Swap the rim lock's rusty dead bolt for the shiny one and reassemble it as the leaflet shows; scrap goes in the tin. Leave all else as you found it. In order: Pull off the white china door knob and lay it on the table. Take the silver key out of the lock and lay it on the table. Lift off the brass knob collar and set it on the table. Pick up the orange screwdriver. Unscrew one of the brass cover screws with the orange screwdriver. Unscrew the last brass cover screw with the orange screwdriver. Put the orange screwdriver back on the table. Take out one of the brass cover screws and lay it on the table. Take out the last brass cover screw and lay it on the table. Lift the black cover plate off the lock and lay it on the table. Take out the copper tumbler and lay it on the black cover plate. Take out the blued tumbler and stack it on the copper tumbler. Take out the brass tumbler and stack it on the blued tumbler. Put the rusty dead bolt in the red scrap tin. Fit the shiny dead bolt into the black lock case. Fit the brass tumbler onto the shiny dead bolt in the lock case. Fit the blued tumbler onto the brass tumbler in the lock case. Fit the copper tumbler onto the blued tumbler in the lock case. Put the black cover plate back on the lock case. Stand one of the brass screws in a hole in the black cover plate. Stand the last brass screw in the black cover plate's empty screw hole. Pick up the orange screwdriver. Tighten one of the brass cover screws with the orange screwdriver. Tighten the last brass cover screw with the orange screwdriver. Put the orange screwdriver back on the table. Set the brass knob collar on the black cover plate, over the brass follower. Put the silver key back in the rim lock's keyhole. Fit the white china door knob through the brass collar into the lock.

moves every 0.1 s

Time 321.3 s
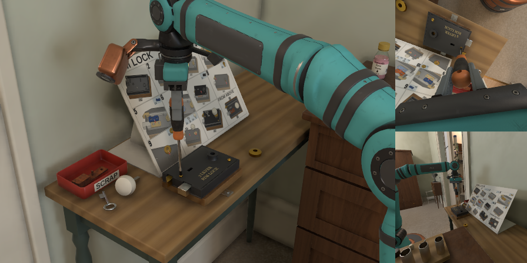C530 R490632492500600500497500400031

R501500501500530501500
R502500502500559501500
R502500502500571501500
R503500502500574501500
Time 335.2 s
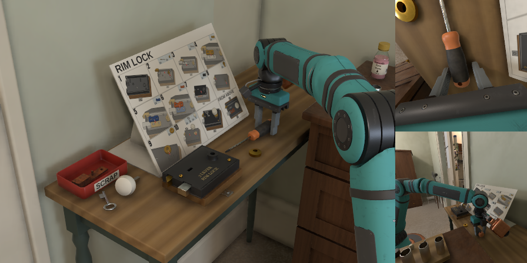C530 R551683566500600500430500571046

R499462499
R499463497
R498469494500499500500
R494478484500497500500
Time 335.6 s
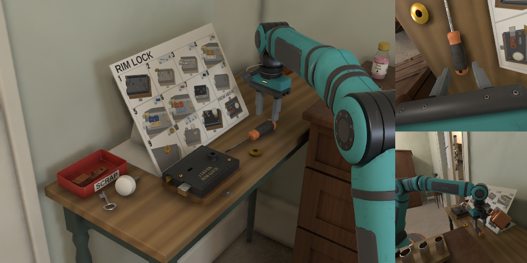C530 R551671566500600500430500571046

R489488470500495500500
R484497456500493500500
R481504446500491500500
R480512444500491500500
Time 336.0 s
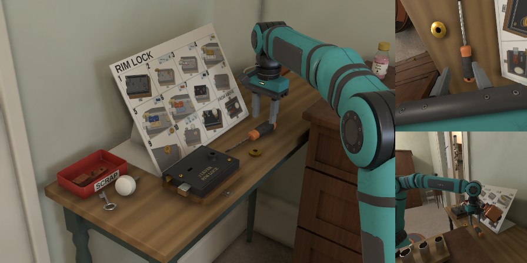C530 R547669554500600500425500566046

R480518445500492500500
R483521453
R488522465
R493517478
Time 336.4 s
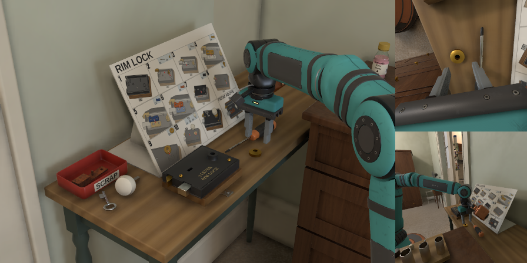C530 R541676539500600500420500561046

R496511489
hold
hold
hold
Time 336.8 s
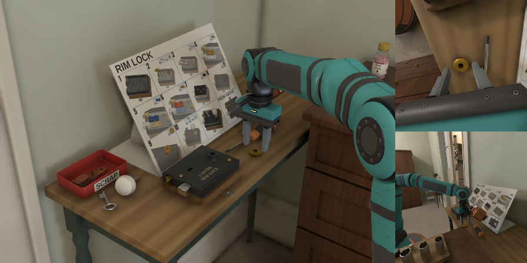C530 R540679536500600500420500561046

hold
R501504498
R501509498
R500513498
R500514498
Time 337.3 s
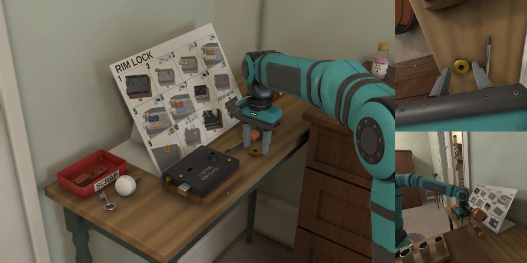C530 R540681536500600500420500561046

R500509499
R500504499
hold
hold
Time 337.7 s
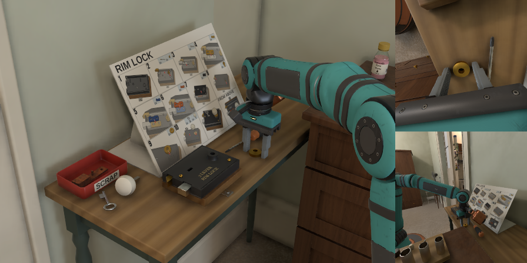C530 R540684536500600500420500561046

R500499499500500500460
R500499499500500500460
R500499499500500500460
R500499499500500500490
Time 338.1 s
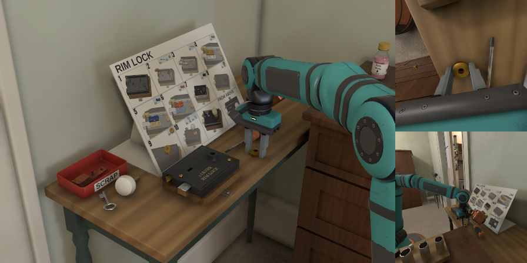C530 R540684536500600500420500561033

R500494499500500500490
R500484499500500500490
R495474496
R487467490
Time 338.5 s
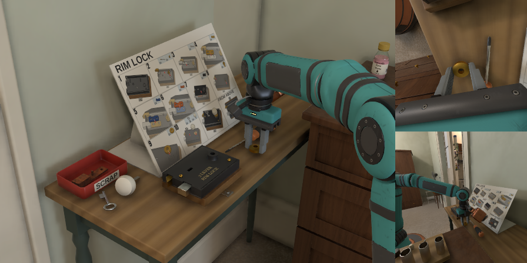C530 R540679535500600500420500561033

R476465480
R465465472
R456467465
R451470461
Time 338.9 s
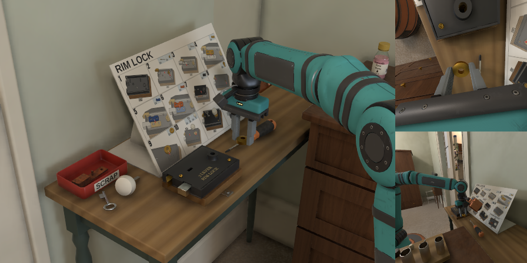C530 R528669526500600500420500561033

R450477460
R452485461
R460495467
R472506477
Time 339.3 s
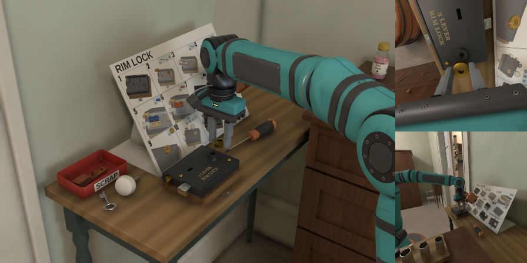C530 R513665515501600500420500560033

R484510486
hold
hold
hold
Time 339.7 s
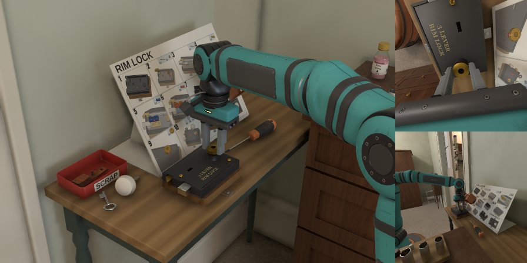C530 R511667512500600500420500561033

R500499499
hold
R500500499
R500503499
R500506499
R500506499
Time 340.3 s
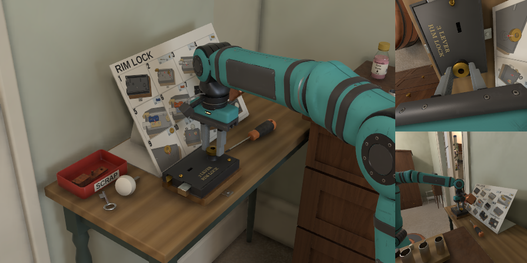C530 R510668512500600500420500561033

R500503499500499500513
hold
hold
hold
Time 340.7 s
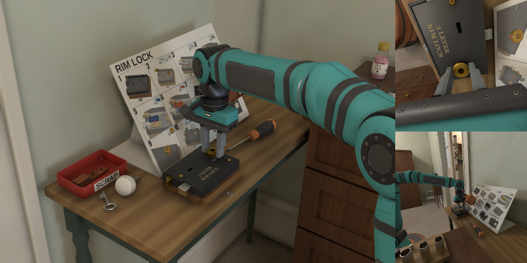C530 R510669512500600500420500560033

hold
hold
R501497499
R501485499
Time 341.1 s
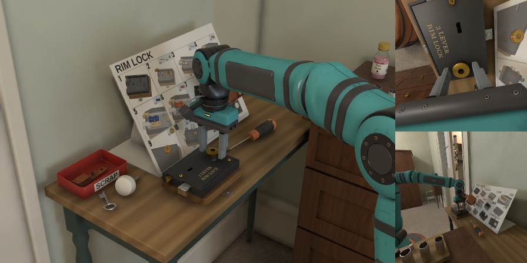C530 R510669512500600500420500560046

R501473499500499501497
R499466496500494501500
R497467492500487501500
R491475484499476501500
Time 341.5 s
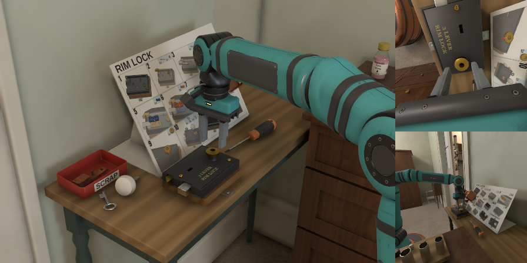C530 R510661511499600499417500555043

R485484477498465501500
R481492472498458501500
R479497472497455501500
R479500473497454500500
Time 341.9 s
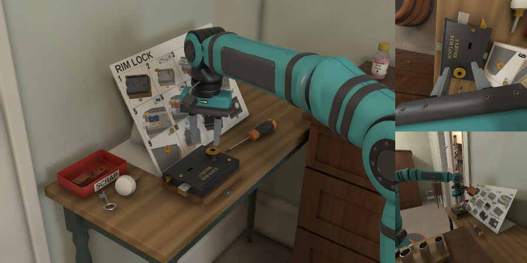C530 R505657503500600497401500516043

R480502476497454500500
R480503478497454500500
R480504480497454500500
R480504481497454499500
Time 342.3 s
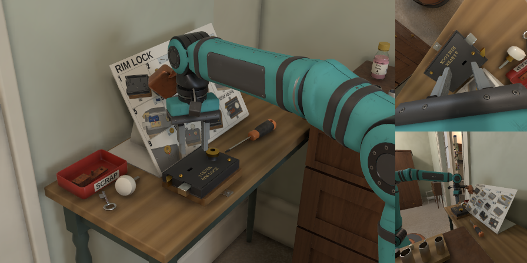C530 R498658496503600494407500464043

R481504483497454499500
R481504484497454499500
R481504485498454499500
R481505486498454498500
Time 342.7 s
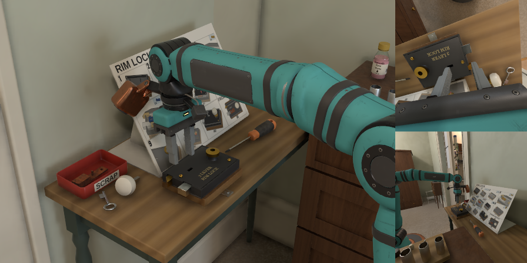C530 R491660491508600494437500422043

R481505487499454498500
R480505488499454498500
R480505489499454498500
R480505490499454497500
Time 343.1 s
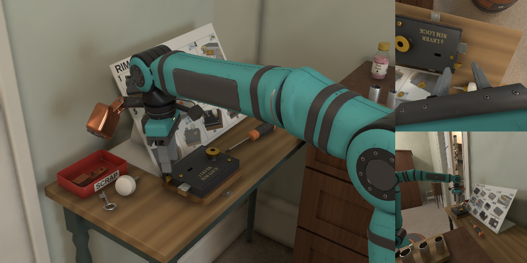C530 R485662487512599498485500401043

R480505491500454497500
R479506491500455497500
R479506491501455498500
R478506492501455498500
